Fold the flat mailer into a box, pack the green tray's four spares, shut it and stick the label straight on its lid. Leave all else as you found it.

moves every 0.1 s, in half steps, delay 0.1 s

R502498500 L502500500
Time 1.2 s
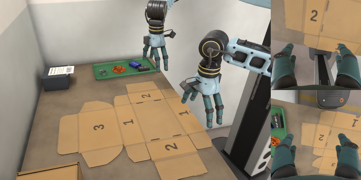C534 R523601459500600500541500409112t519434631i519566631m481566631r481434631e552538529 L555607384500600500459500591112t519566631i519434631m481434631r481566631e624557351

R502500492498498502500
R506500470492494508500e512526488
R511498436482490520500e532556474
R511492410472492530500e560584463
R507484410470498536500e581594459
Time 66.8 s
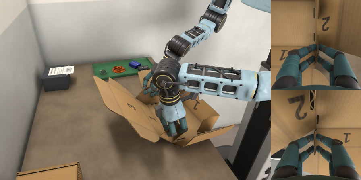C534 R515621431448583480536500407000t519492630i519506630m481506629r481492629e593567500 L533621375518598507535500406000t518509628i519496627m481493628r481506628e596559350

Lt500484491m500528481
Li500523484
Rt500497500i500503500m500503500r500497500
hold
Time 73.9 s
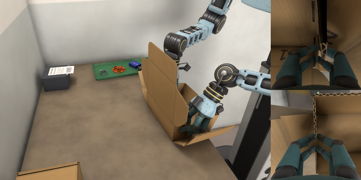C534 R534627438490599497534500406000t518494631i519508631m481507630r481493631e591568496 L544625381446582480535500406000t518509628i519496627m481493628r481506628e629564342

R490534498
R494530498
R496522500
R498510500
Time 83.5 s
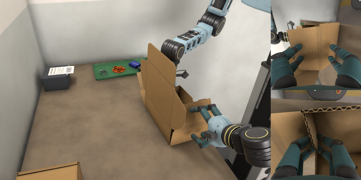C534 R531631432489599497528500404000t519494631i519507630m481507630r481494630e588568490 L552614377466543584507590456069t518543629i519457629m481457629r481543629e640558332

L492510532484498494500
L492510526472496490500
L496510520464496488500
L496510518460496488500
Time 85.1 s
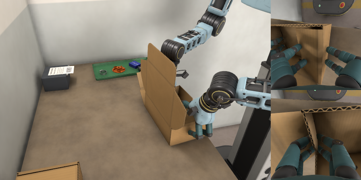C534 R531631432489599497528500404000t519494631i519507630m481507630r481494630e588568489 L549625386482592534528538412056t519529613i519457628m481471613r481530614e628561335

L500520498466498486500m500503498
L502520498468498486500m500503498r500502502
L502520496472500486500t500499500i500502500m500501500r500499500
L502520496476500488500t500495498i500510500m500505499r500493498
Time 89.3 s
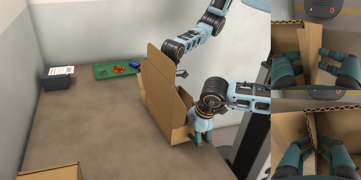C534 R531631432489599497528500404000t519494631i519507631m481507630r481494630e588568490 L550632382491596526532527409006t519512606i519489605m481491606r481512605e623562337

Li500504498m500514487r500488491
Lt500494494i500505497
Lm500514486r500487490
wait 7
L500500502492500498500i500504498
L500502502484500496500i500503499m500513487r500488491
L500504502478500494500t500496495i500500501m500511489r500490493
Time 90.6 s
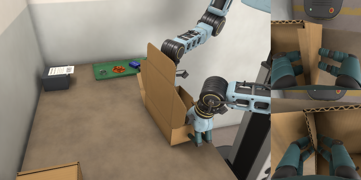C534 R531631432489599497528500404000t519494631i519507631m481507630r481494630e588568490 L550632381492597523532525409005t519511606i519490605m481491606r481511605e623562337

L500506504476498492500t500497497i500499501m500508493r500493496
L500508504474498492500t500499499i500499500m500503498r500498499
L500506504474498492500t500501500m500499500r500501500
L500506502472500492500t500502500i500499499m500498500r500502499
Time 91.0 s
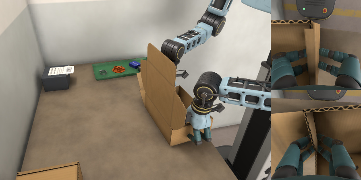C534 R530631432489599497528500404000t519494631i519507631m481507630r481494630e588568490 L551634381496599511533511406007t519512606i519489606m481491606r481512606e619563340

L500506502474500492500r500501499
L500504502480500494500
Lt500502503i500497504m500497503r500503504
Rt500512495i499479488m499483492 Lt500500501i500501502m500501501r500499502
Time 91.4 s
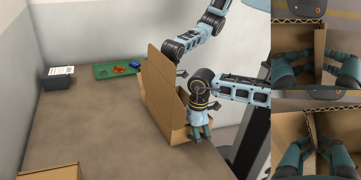C534 R530631432489599497528500404000t519494631i519507631m481507630r481494630e588568490 L550634381500600498533498406010t519514606i519488605m481489606r481514605e615564344

L502500504t500496498i500506498m500506497r500494498
L502500504500500500500t500491493i500513491m500513490r500486490
L500500506502500500500t500488491i500515487m500516487r500483486
L500498506r500484487
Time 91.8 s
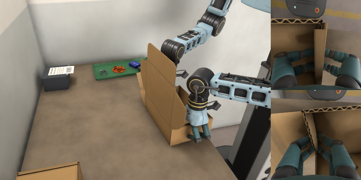C534 R531631432489599497528500404000t518494631i519507630m481507630r481493630e588568490 L551635381500600497533497406004t519512606i519492605m481492605r481512606e614564344

Lt500491493i500512490m500513489
L500498506502500500500
Lr500485487
L500496504506500502500m500513490
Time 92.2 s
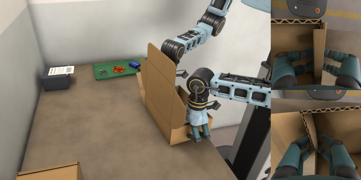C534 R531631432489599497528500404000t518493631i519507630m481507630r481493630e588568490 L550634381500600498533498406003t519512606i519492605m481493605r481512606e614564344

L500494502508500502500
L502492502512500504500
L502492500512500504500
L502494500512500504500
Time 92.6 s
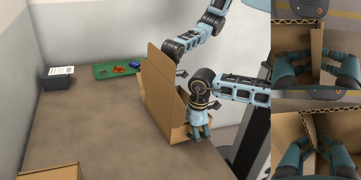C534 R530631432489599497528500404000t518493631i519507630m481507630r481493630e588568490 L550634382499600503533503406003t519511606i519492605m481492606r481511605e616564343

L502494498512500504500
L502494498512500504500
L502494498514500504500
L502494498514500504500
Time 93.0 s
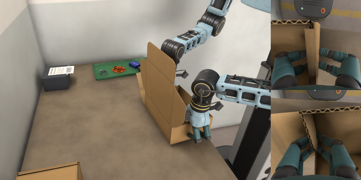C534 R530631432489599497528500404000t518494631i519507630m481507630r481493630e588568490 L550633382497600509533510406003t519511606i519492606m481492606r481511605e618563341

L502494498514500504500i500513488m500514487
L502494498512500504500
L502494498512500504500
L502494498510500504500
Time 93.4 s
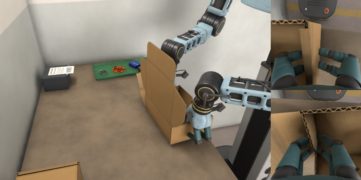C534 R531631432489599497528500404000t518494631i519507630m481507630r481493630e588568490 L550632382494599516533517407003t519511605i519491607m481492607r481511605e620563339

hold
Li500514486m500515486
hold
hold
L502504500494502494500t500494496i500511489m500512489r500489491
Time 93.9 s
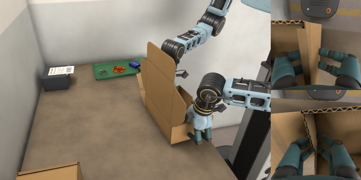C534 R531631432489599497528500404000t518494631i519507630m481507630r481493630e588568490 L550632381493598519533520408004t519511605i519491607m481491607r481511605e622562338

L502510500486502486500t500496498i500508492m500509492r500491494
L502514500480502480500t500498499i500507494m500508494r500493496
L502516500476502478500i500505494m500506495r500495496
L502516500476502476500t500499499i500504495m500505496r500496497
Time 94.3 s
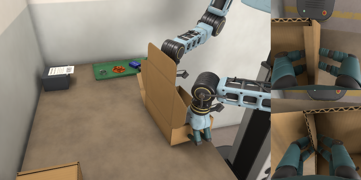C534 R531631432489599497528500404000t518494631i519507630m481507630r481493630e588568490 L551634381501599512533511406004t519512606i519491607m481492607r481511605e618563340

L502516500476502478500t500499499i500503497m500503498r500497498
R502504502 L502518500484500484500t500499499i500501499m500501500r500498499
L502524500490500490500t500500499i500499501m500498502r500500501
L502528500t500503500i500496501m500496502r500502501
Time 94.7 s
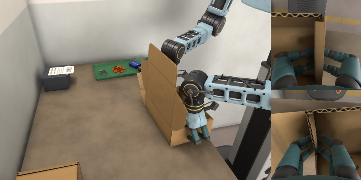C534 R531631432489599497528500404000t518494631i519507630m481507630r481493630e588568489 L551636380511599500533496406005t519513606i519491606m481492605r481513604e611563345

L500528502t500505500i500494501m500495501r500504501
L502522502t500507502i500490502m500490502r500507502
Rt501512494i499479489m499484492r499517491 L502524500t500506502i500492502m500492502r500508503
Ri499479489m499484492r499517491 Lt500502502r500506503
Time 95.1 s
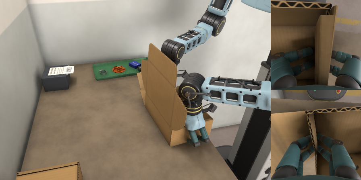C534 R531631432489599497528500404000t518494631i519507630m481507630r481493630e588568489 L551638381511599499533495406018t519519607i519484607m481485607r481517606e609563347

Ri499479489m499484492r499517491 Lt500496501i500504501m500503501r500498502
Ri499479488m499483491r499517491 L506510498t500496501i500504501m500503502
Ri499479488m499483491r499517491 L506502498t500495500i500504500m500503502
Ri499479488m499484491r499518491 L506498496504500502500t500501500i500505500m500503502r500495500
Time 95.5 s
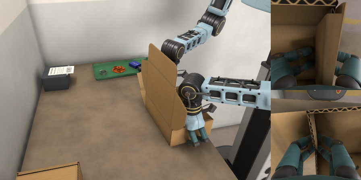C534 R531631432489599497528500404000t519494631i519507631m481507630r481493630e588568489 L551638381511599498533494406016t519517609i519484609m481486607r481518609e609563347

Ri499479489m499484492r499518491 L506498496504500508500t500501500i500505500m500503502r500495500
Ri499479488m499484492r499518491 L504498498504498514500i500505500m500504501r500498500
Ri499479488m499484492r499518491 L502496500504498518500i500505501m500504501r500501500
Ri499479489m499484492r499518491 Li500505500m500505500
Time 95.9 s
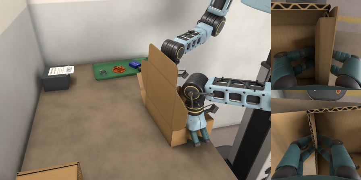C534 R530631432489599497528500404000t519494631i519507631m481507630r481493631e588568489 L551638380506600499533497406012t519518609i519489609m481489609r481516610e611564346

Ri499479489m499484492r499518491 Li500505500m500505500
Ri499479489m499484492r499518491 L502498500502500504500i500500499m500505500
Ri499479488m499484492r499518491 Lt500498499i500502498m500502498r500496498
Ri499479488m499484492r499518491 L502500500t500496498i500504496m500503496r500493496
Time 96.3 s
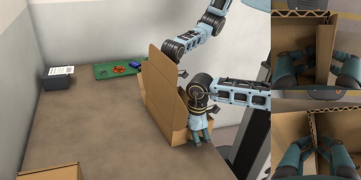C534 R531631432489599497528500404000t519494631i519507631m481507630r481493631e588568489 L551638381502600500534500406009t519518609i519492609m481493610r481517610e614564344

Ri499479488m499484492r499518491 Lt500495497i500507495m500505494r500491495
Rt500506498i499489495m499492497r499509496 Lt500495496i500508494m500507493r500491494
Rt500501500i500500501m500501500r500501500 L502500500m500507494r500491494
Rt500498500i500502500m500502500r500498500
Rt500496500i500504500m500504500r500496500 L504502498t500496498
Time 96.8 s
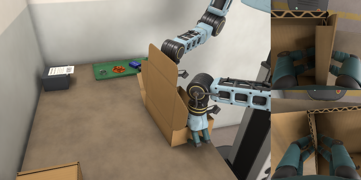C534 R531631432489599497528500404000t518493631i519509632m481508630r481493631e588568490 L551638380501600500534500406004t519515607i519494608m481494608r481514608e615564344

Rt500499499i500500499m500500499r500499499
Rt500498500i500502500m500502500r500498500
Rt500491500i500507500m500506500r500493500
Rm500507501
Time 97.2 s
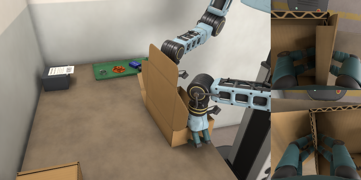C534 R531631432489599497528500404004t518491631i519511631m481510630r481490631e588568490 L551638380501600501534500406004t519515608i519494608m481494608r481514608e615564344

Rt500490500r500494500
Rt500492501
Rm500502500r500498500
Rt500495501
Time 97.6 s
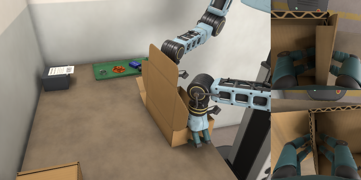C534 R531631432489599497528500404018t518482630i519517631m481516631r481483631e588568489 L551638380501600500534500406004t519514607i519494608m481494608r481514608e615564344

Rt500492501i500504500m500504500r500496500
hold
Rt500493501i500503500
hold
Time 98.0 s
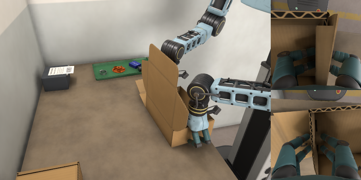C534 R531631432489599497528500404027t518477631i519520631m481520631r481480631e588568489 L551638380501600500534500406004t519514607i519494608m481494608r481514608e615564344

R502488502t500496500i500502500m500502500r500498500
R502468502500498500500
R502438502500496500500t500495500i500504500m500504500r500496500e502500504
R502406502500494500500t501500500
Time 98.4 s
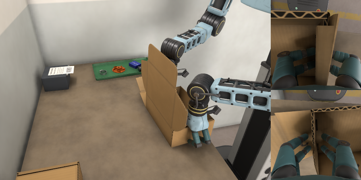C534 R531628432490599497529500404033t518473631i519522631m481521631r481478631e588568490 L551638380501600500534500406004t519514608i519494608m481494608r481514608e615564344

R504388506500494500500t500499500i500505500m500506500r500494500
R506382510498492500500t500501500i500504500r500496500
R508394522494492498500t500497500i500506500m500506500r500494500 Li500507494m500506496
R510416536488494498500
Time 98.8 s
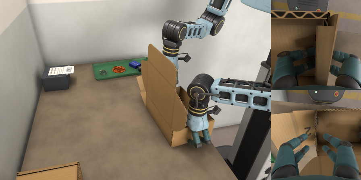C534 R531611433489599496532499405039t519472631i519527631m481527631r481473631e587568491 L551638380501600501534500406004t519514608i519494608m481494608r481514608e615564344

R509440552482494496500t500495500i500506500m500506500r500494500
R509460568476496496500m500504500r500496500
R505478588470496494500t500496500i500505500m500505500r500495500e549486573
R497494610462494490500t500497500e557480579
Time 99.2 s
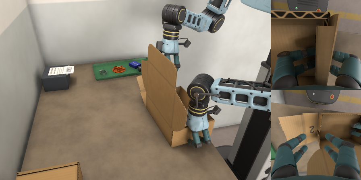C534 R532601441492599485535489407049t519467631i519532631m481532631r481468631e590567499 L551638380501600501534500406004t519515608i519494607m481494608r481514608e615564344

R486508626458494487500t500497500i500504500m500504500r500496500e555476577
R478518636456494485500e541474569
R474520626458494487500t500498500
R479516604466496490500
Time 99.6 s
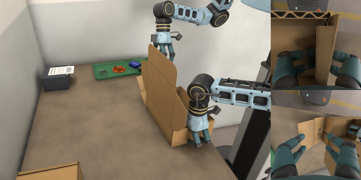C534 R530602461500593462536465414056t519464631i519536631m481536631r481464631e599564511 L551638380501600501534500406004t519515608i519494607m481494608r481514608e615564344

R485510570476498494500m500501500r500499500
R494506538
R498502514
hold
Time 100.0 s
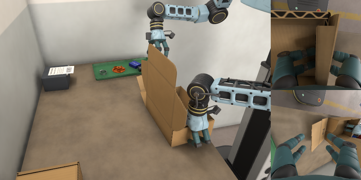C534 R528604472504586450536452420057t519463631i519536631m481537631r481463631e600561517 L551638380501600500534500406004t519515608i519494607m481494608r481514608e615564344

R502498498500500500500
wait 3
R502500500
L502500498
L504500498
hold
hold
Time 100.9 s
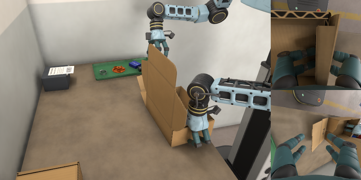C534 R528604472504586450536451420057t519463631i519536631m481537631r481463631e600561517 L551638380501600500534500406004t519515608i519494607m481494608r481514608e615564344

hold
Ri500501500
Rt500495501i500505501m500505501r500495501
Rt500486502i500514502m500514502r500486502
Rt500477501i500523501m500523501r500477501
Rt500477499i500525499m500525499r500475499
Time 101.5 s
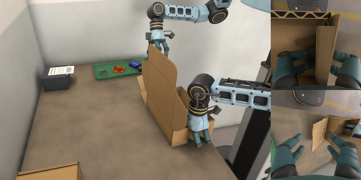C534 R528604472505586450536451420073t519455633i519544633m481544633r481456632e600561517 L551638380501600500534500406004t519515608i519494607m481494608r481514608e615564343

Rt500484498
hold
hold
hold
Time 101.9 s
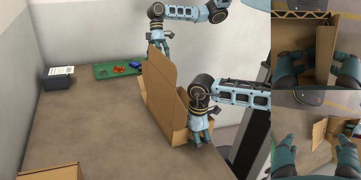C534 R528604472505586450536451420112t519435631i519565632m481565631r481435631e600561517 L551638380501600500534500406004t519515608i519494607m481494608r481514608e615564343

R500504506504500502500i500499500m500499500r500501500
R500508512510500502500t500505502i500492503m500491503r500509503
R498514522516502504500t500504500i500497500m500496500r500504500
R498518530520504506500t500508502i500489503m500488503r500512503
R496522534522504508500t500501499i500500499m500499499r500501499
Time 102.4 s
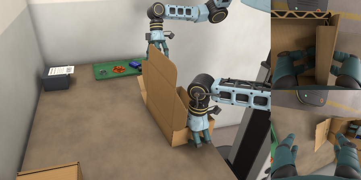C534 R527606475503589454536456418106t519439632i519561633m481560632r481440632e600561517 L551638380501600500534500406004t519515608i519494607m481494608r481514608e615564343

R496522536524504508500t500502499i500500499m500499499r500501499
R494522536524504508500i500502498m500501498r500499498
R494522536524506508500t500503499i500500498m500499498r500501498
R496526532522506508500t500504500i500498499m500497499r500503499
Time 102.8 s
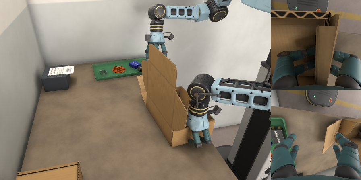C534 R526610481498594466536469412102t519441631i519559632m481558632r481442632e601559519 L551638380501600500534500406004t519515608i519494607m481494608r481514608e615564343

R498528530522504508500t500504500i500492500m500496500r500504500
R498532522518502506500t500505500i500496500m500495500r500505500e506502496
R498536516512502504500t500504500i500496500m500495500r500505500
R500542506t500504500i500496500m500495500r500505500
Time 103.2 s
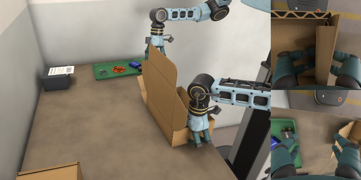C534 R525615486494597477535481408091t519447631i519554632m481553631r481447631e602559520 L551638380501600500534500406004t519515608i519494607m481494608r481514608e615564343

R502546500504502502500t500505500m500495500r500505500
R504546494i500496500m500495500r500505500
R506542490t500505500i500491498m500495500r500505500
R508534480t500505500i500496500m500495499r500505499
